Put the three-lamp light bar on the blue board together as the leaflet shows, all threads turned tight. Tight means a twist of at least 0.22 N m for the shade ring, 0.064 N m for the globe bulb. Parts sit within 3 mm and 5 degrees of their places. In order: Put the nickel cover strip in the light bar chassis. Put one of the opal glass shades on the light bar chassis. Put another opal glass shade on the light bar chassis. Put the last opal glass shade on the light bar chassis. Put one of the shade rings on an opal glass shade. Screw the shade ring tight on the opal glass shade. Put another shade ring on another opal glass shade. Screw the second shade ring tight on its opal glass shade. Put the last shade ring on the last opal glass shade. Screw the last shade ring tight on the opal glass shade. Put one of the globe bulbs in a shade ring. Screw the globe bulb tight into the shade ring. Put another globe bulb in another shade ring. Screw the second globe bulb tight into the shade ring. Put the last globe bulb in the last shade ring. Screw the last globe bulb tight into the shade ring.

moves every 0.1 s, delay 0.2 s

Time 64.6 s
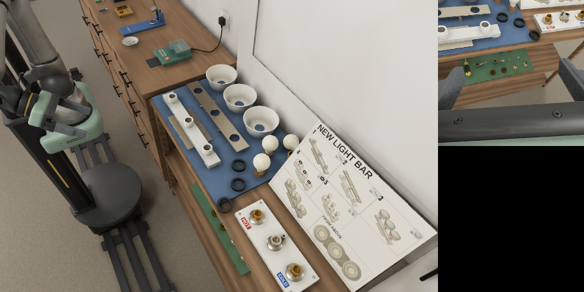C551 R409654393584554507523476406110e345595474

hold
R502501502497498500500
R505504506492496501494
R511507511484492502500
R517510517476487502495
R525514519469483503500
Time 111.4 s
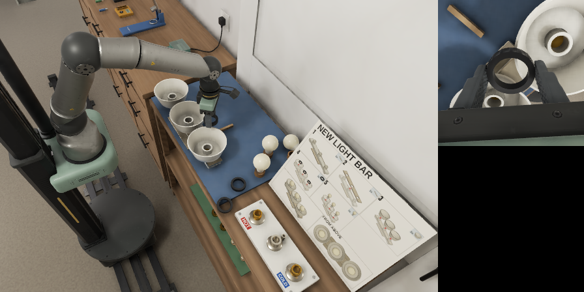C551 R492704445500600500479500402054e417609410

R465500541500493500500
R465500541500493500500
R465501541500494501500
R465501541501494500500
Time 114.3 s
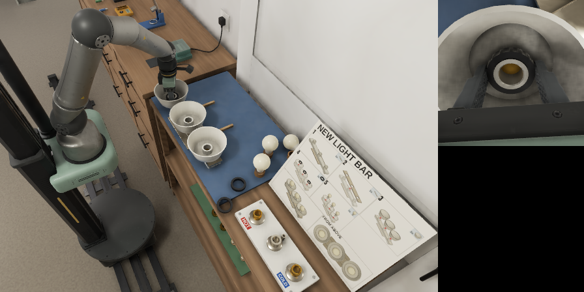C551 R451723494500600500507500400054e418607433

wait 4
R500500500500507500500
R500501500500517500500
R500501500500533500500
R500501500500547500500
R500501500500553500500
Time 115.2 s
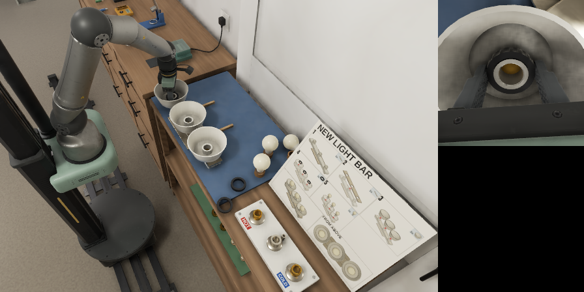C551 R451723494500600500494500400054e417606434

R500501500499554500500
R500501500499553500500
R500501500500553500500
R500501500500554500500
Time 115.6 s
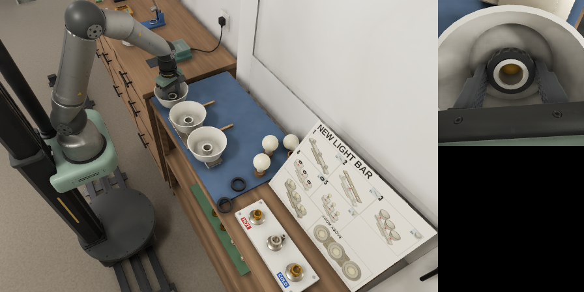C551 R451723494500600500426500432054e412604439

R500501500499554500500
R499501500500554500500
R499501500500554500500
R499501500500554500500
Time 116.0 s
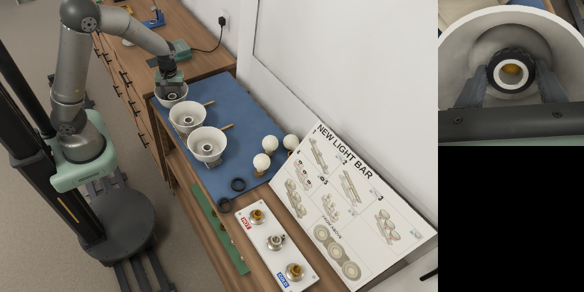C551 R451723494500600500400500509054e408603444

R499501500500554500500
R499501500500554500500
R499501500500554500500
R499501500500554500500
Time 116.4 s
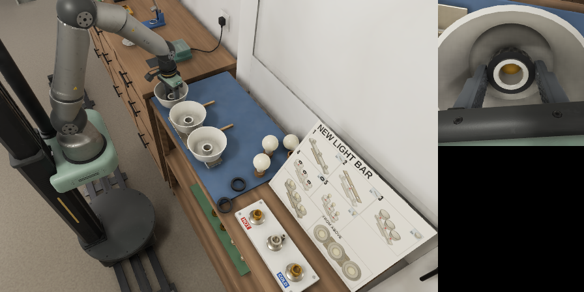C551 R451724494500600500440500580054e405602448

R499501500500554500500
R499501500500553500500
R499501500500553500500
R499501500500554500500e498500504
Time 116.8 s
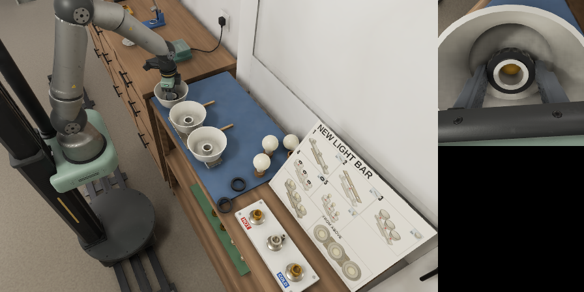C551 R451724494500600500519500598054e402602451

R499501500500554500500
R499501500500554500500
R499501500500551500500
R499501500500538500500
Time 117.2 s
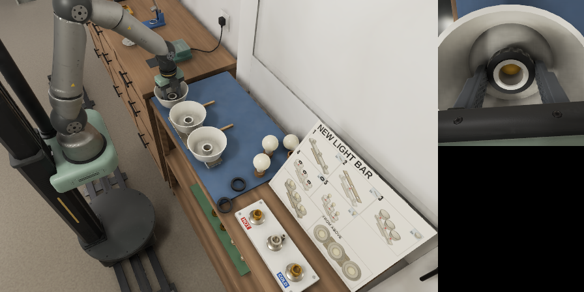C551 R451724494500600500585500552054e400602453

R499501500500523500510
R499501500500511500500
hold
hold
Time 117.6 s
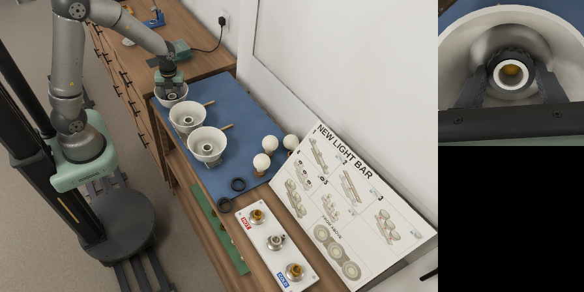C551 R451724493500600500600500496064e399602455

R501500500500497500500
R501500500500487500500
R500500500500474500500
R500500500500461500500
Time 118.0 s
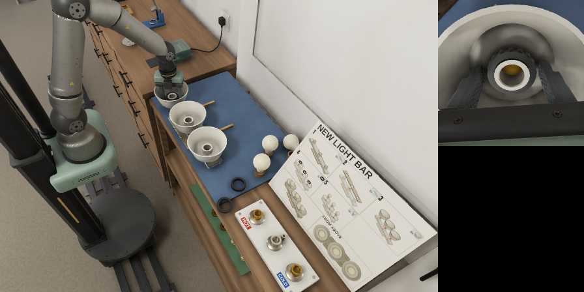C551 R451724494500600500600500495064e399602456

R500500500500451500500
R500500500500447500500
R500500500500446500500
R500500500500446501500
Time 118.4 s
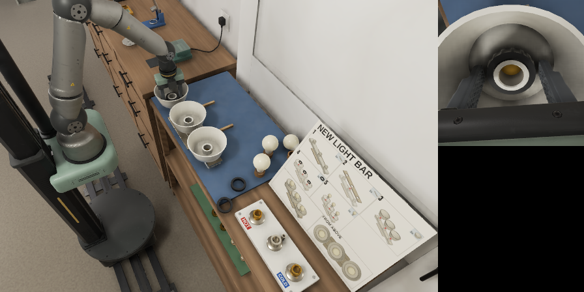C551 R451724494500600500587500549064e400602454

R500500500500446501500
R500500500500446500500
R500500500500446500500
R500500500500446500500
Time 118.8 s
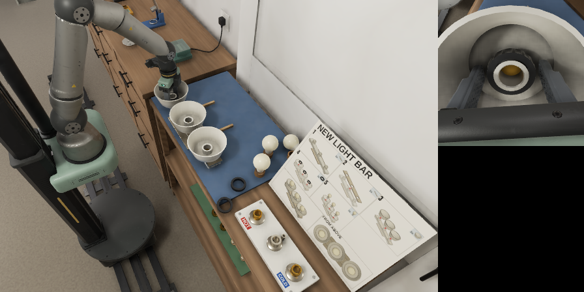C551 R451724494500600500522500598064e403602451

R500500500500447500500
R500500500500447500500
R500500500500446500500e509502490
R500500500500446500500
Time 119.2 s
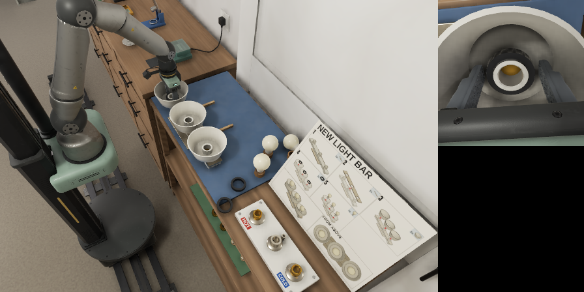C551 R451724494500600500443500582064e405602448

R500500500500446500500
R500500500500446500500
R500500500500446500500
R500500500500446500500
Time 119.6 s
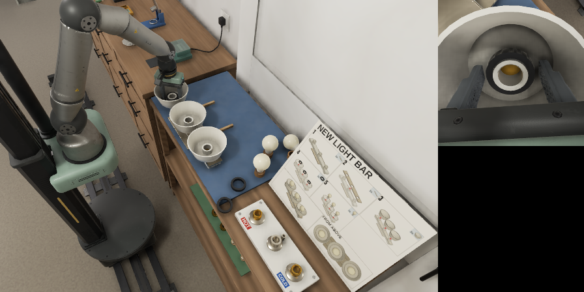C551 R451724494500600500401500512064e408603444

R500500500500447500500
R500500500500447500500
R500500500500449500500
R500500500500463500500
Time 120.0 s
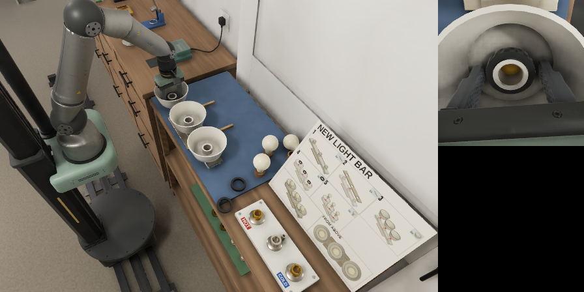C551 R451724494500600500424500435064e412604440

R500500500500480500500
R500500500500492500500
R500500500500498500500
hold
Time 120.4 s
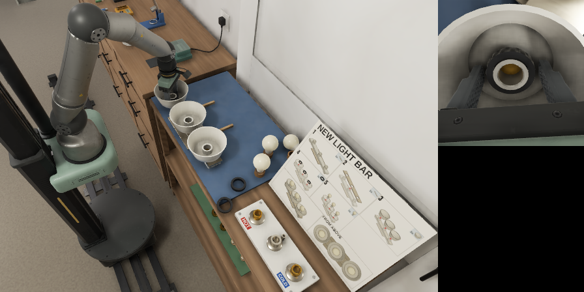C551 R451724494500600500471500404064e415605436

R500500500500500500480
R500500500
hold
hold
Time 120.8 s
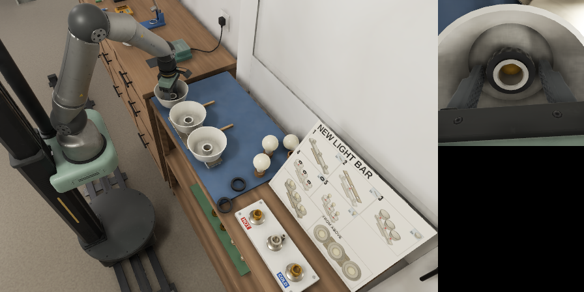C551 R451724494500600500473500404055e415605436

R500500500500502500500
R500500500500513500500
R500500500500526500500
R500500500500539500500
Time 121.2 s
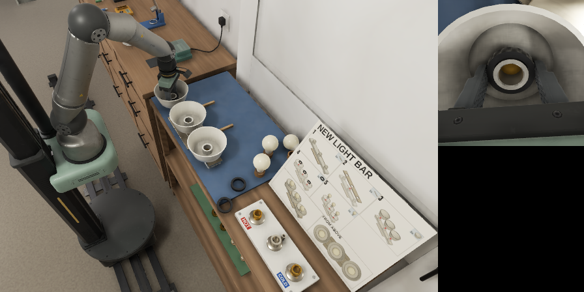C551 R451724494500600500472500404053e415605436

R500500500500549500500
R500500500500553500500
R500500499500554500500
R500500499500554500500
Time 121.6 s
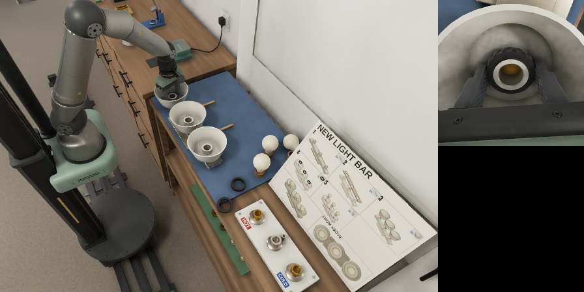C551 R451724494500600500425500434053e412604440

R500500499500554500500
R500500499500554500500
R499500499500554500500
R499500499500554500500
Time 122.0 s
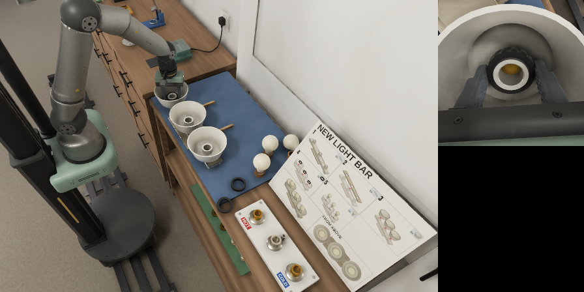C551 R451724494500600500401500511053e408603445

R499500499500554500500
R499500499499554500500e496500505
R499500500499554500500
R499500500500554500500
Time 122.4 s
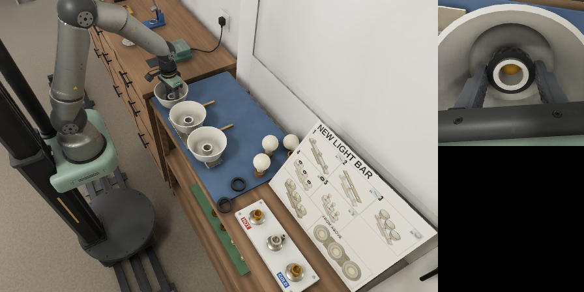C551 R451724494500600500442500581053e405602448

R499500500500554500500
R499500500499554500500
R499501500499553500500
R499501500500554500500
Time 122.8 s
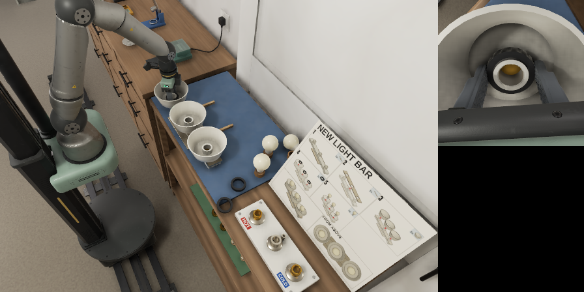C551 R451724494500600500521500598053e403602451

R499501500500554500500
R499500500500554500500
R499500501500551500500
R499500501500537501500
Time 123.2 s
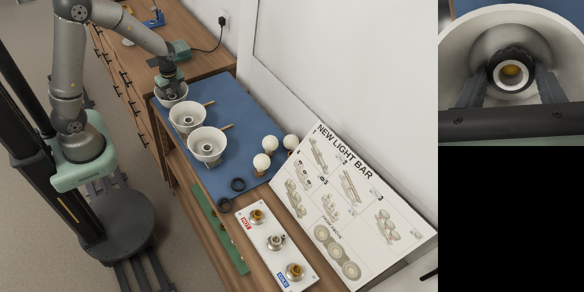C551 R451724493500600500586500550053e400602454

R499500501500520501510
R499500501500508500500
R500500500500502500500
hold
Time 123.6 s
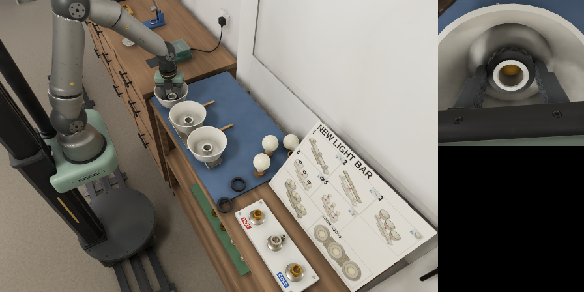C551 R451724494500600500600500496063e398602456

hold
hold
R500501500500487500500
R500501500500473500500
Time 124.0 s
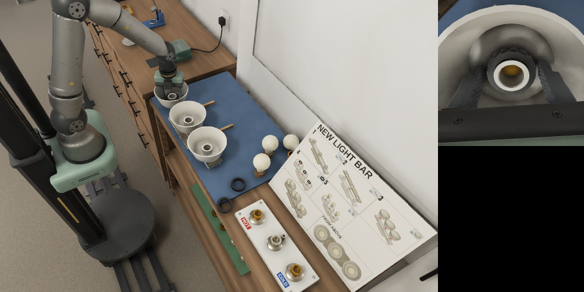C551 R451724494500600500600500494063e398602456

R500500500500460500500
R500499500500451500500
R500500500500447500500
R500500500500446501500
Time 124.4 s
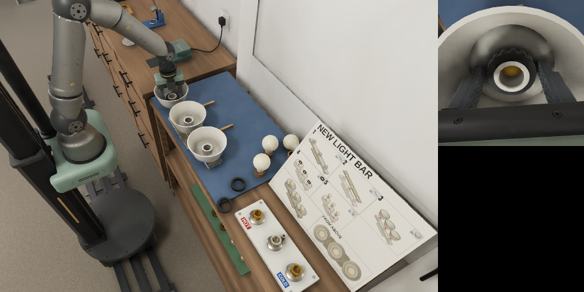C551 R451724494500600500591500540063e399602455

R500500500500446501500
R500500500500446500500
R500500500500446500500e507500491
R500500500500446500500
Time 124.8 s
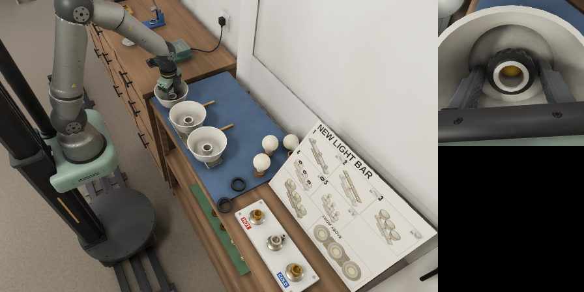C551 R451724494500600500532500595063e402602452

R501500500500447500500
R500500500500447500500
R500500500500446500500
R500500500500446500500
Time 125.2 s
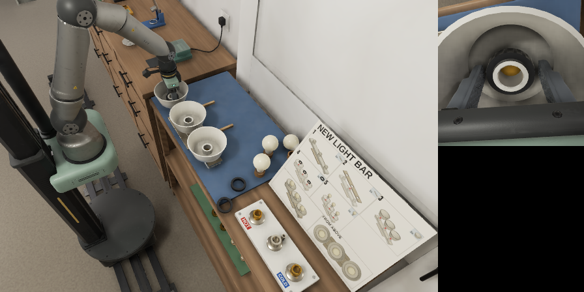C551 R451724494500600500452500587063e405602449

R500500500500446500500
R500500500500446500500
R500500500500447500500
R500500500500447500500e510503488
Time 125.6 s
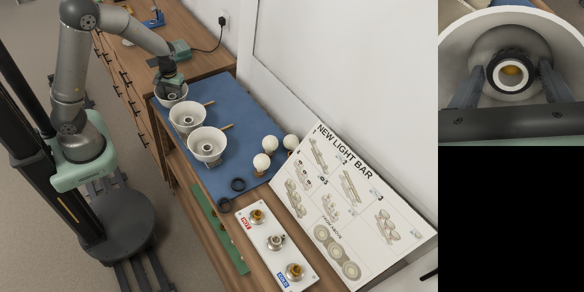C551 R451724494500600500403500522063e407603445

R500500500500446500500
R500500499500446500500
R500500500500446500500
R500500500500449500500
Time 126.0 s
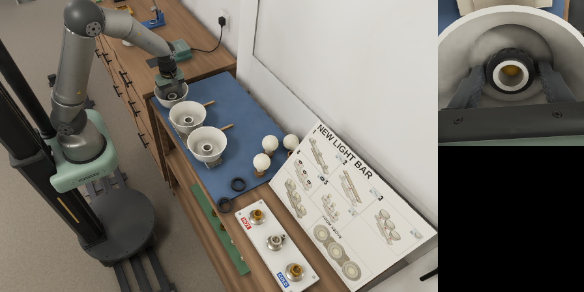C551 R451724494500600500418500443063e411604441

R500500500500464500500
R500500500500480500500
R500500500500491500500
hold
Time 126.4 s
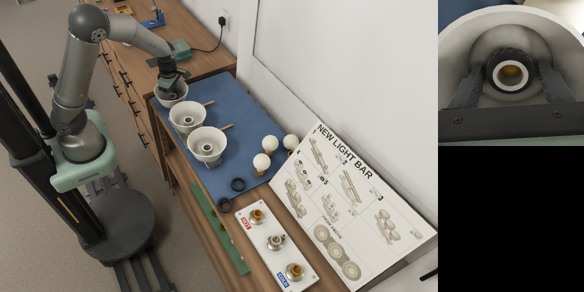C551 R451724494500600500468500405063e415605436

hold
R500500500500500500481
hold
hold
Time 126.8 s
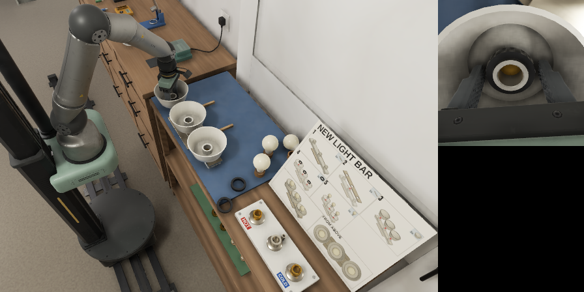C551 R451724494500600500473500404063e415606436

hold
R500500500500503500500
R500500500500513500500
R500500500500526500500
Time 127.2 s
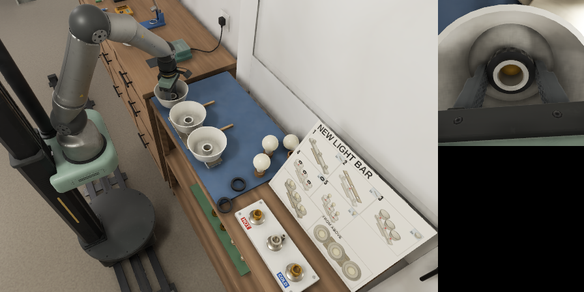C551 R451724494500600500473500404053e415606436

R500501500500539500500
R500501500500549500500
R500501500500553500500
R500501500500554500500
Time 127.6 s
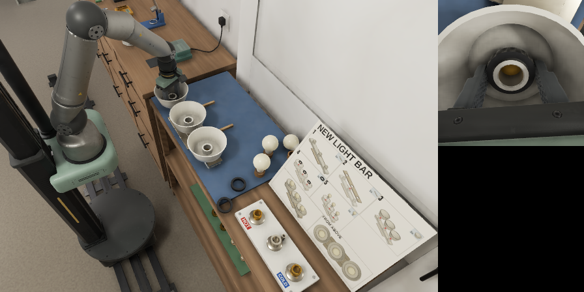C551 R451724494500600500432500427053e413605439

R500501500500554500500
R500501500500554500500
R500501500500554500500
R500501500500554500500
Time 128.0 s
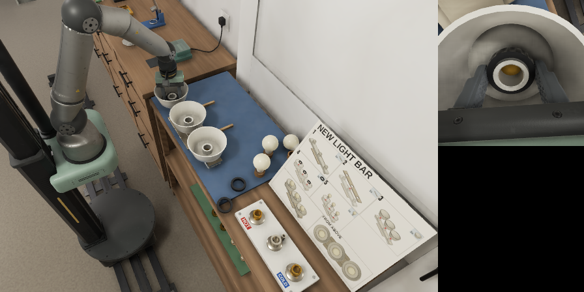C551 R451724494500600500400500501053e409603443

R499501500500554500500
R499501500500554500500
R499501500500553500500
R499501500500553500500
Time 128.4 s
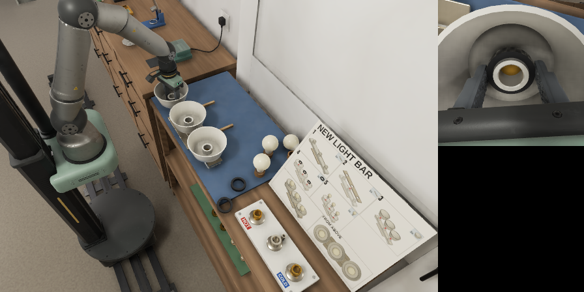C551 R451724494500600500434500575053e406602447

R499501500500554500500
R499501500500554500500
R499501500499554500500
R499501500500554500500e497500505
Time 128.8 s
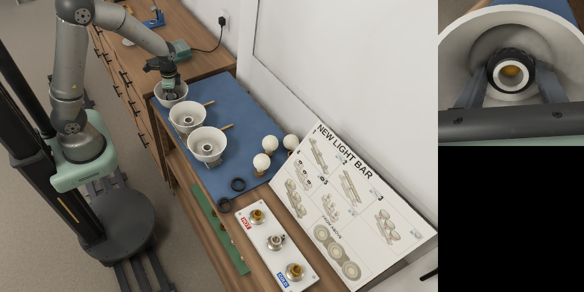C551 R451724494500600500511500599053e403602451

R499501500500554500500
R499501500500554500500
R499501500500554500500
R499501500500551500500
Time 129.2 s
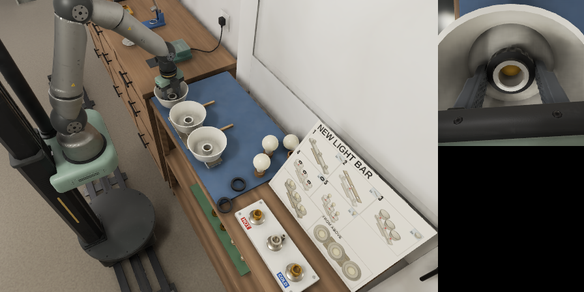C551 R451724493500600500581500559053e401602453

R499501500500536500500
R499501500500520500510
R499501500500509500500
hold
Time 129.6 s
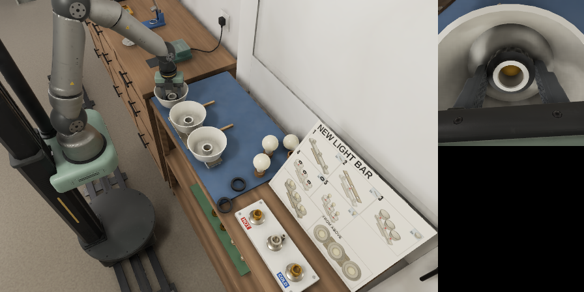C551 R451724493500600500600500499053e399602456

hold
R501499501500498500500
R501499501500487500500
R500500500500474500500
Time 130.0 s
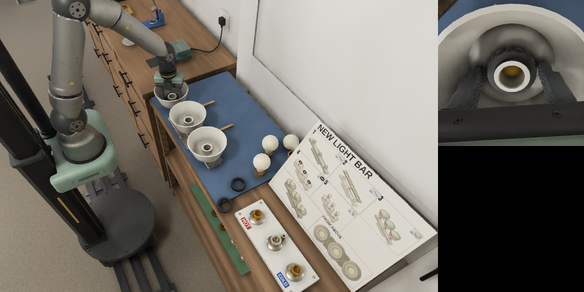C551 R451725493500600500600500494063e398602456

R500500499500461500500
R500500500500451500500
R500500500500446500500
R500500500500446500500
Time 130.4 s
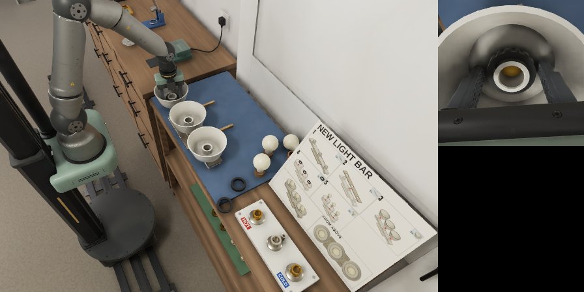C551 R451725494500600500592500540063e399602455

R500500500500446500500
R500500500500446501500
R500500500499446500500
R500500500500446500500e508501491
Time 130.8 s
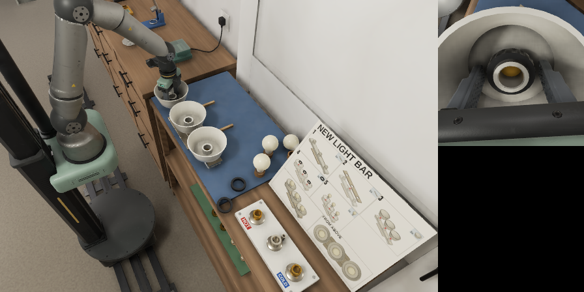C551 R451725494500600500532500595063e402602452

R500500500500447500500
R501500499500447500500
R499500500500446500500
R500500500500446500500
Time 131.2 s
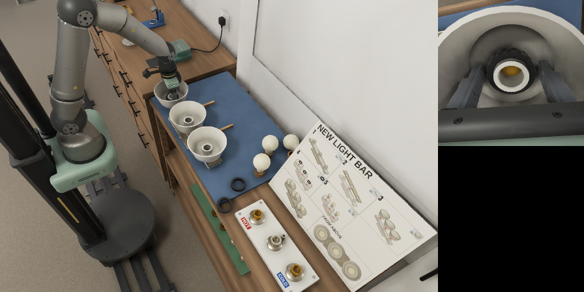C551 R451725493500600500452500588063e405602449

R500500500500446500500
R500500500500446500500
R500501500500446500500
R500501500500446500500
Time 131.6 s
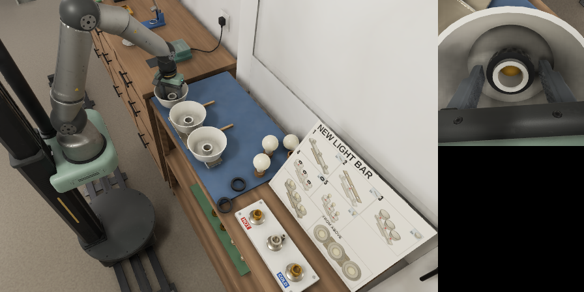C551 R451724494500600500403500523063e407603445

R500500500500446500500
R500499500500446500500e511504487
R500500500500446500500
R501500500500447500500
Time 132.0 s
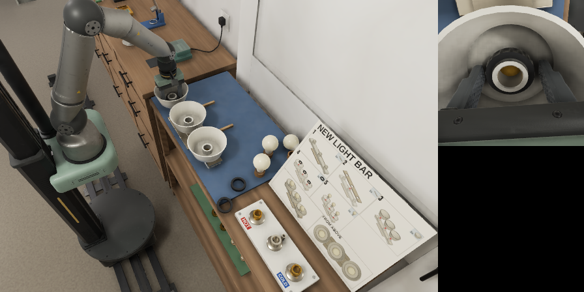C551 R451725494500600500418500443063e411604441

R500500500500446500500
R500500500500449500500
R500500500500464500500
R500500500500480500500
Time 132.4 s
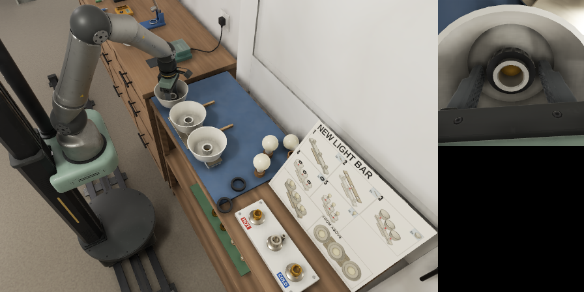C551 R451725493500600500487500401063e416606435

R500500500500491500500
hold
hold
R500500500500501500481
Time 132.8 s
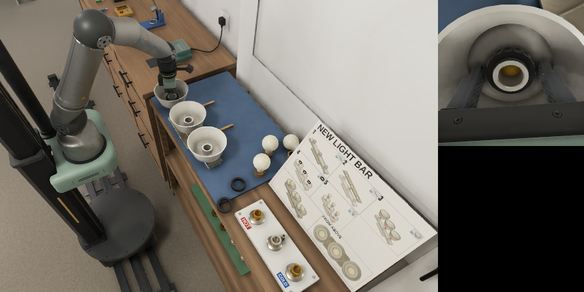C551 R451725493500600500515500401063e419607433

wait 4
R500500500500500500490
hold
hold
R500500500500512500500
R500500500500525500500
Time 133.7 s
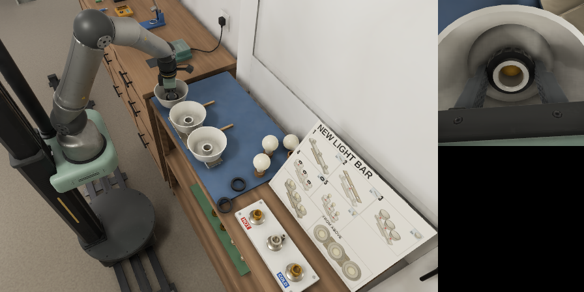C551 R451725494500600500514500401052e419607433

R500500500500536500500
R500501500500546500500
R500501500500550500500
R500501500500550500500
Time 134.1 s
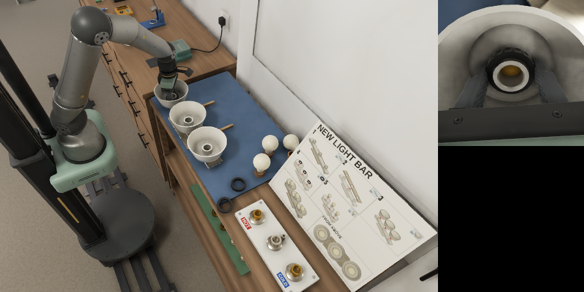C551 R451725494500600500480500402052e416606436

R500501500500550500500
R500501500500550500500
R500501500500549500500
R500501500500550500500
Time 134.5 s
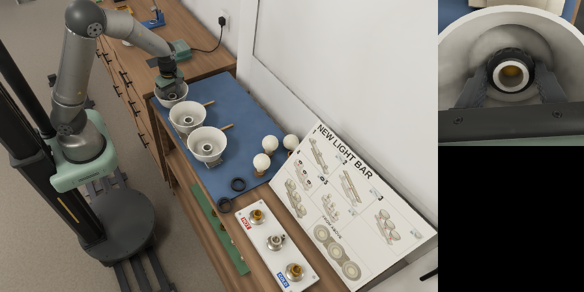C551 R451725494500600500417500444052e412604441

R500501500500550500500
R500501500500549500500
R500501500500550500500
R499501500500550500500
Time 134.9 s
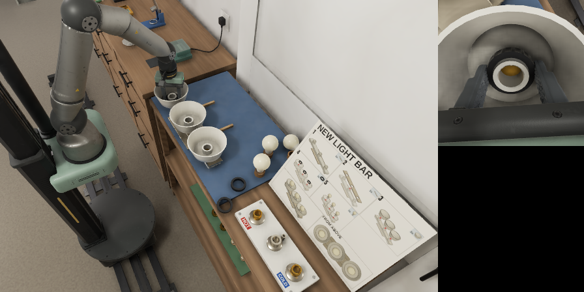C551 R451725494500600500402500517052e408603445

R499501500500550500500
R499501500500550500500
R499501500499549500500
R499501500499550500500
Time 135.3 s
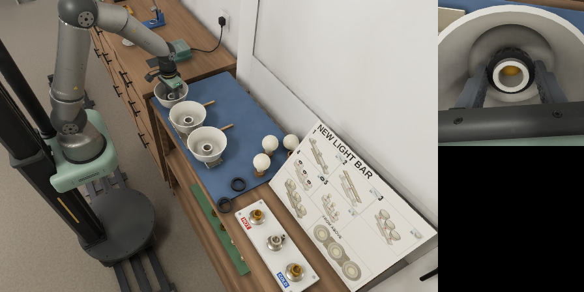C551 R451725494500600500442500581052e405602448

R499501500500550500500e497500504
R499501500500550500500
R499501500499549500500
R499501500500549500500
